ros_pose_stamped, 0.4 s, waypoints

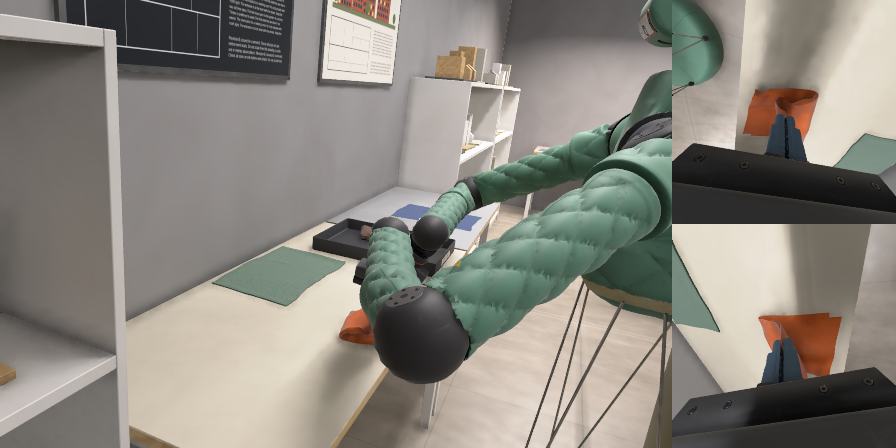R 599 52 82, 44 12 -89, -89 -8 -45, 2. L 593 159 89, 16 -18 -97, 99 7 15, 2. Base. Camera 246 1229 618, 38 -88 -28, -91 -42 8
right_pose: {position: {x: 0.5991, y: 0.0520, z: 0.0825}, orientation: {x: -0.725, y: 0.649, z: -0.126, w: 0.195}}
right_gripper: {position: 0.0022}
left_pose: {position: {x: 0.5926, y: 0.1590, z: 0.0890}, orientation: {x: 0.682, y: 0.722, z: -0.009, w: 0.120}}
left_gripper: {position: 0.0018}
base: {forward: 0.0000, left: 0.0000, turn_left: 0.000}

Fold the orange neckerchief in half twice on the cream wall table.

right_pose: {position: {x: 0.5694, y: 0.0461, z: 0.0445}, orientation: {x: -0.708, y: 0.621, z: -0.211, w: 0.262}}
right_gripper: {position: 0.0000}
left_pose: {position: {x: 0.5631, y: 0.1525, z: 0.0545}, orientation: {x: 0.682, y: 0.714, z: 0.023, w: 0.155}}
left_gripper: {position: 0.0000}
base: {forward: -0.0002, left: 0.0000, turn_left: 0.000}
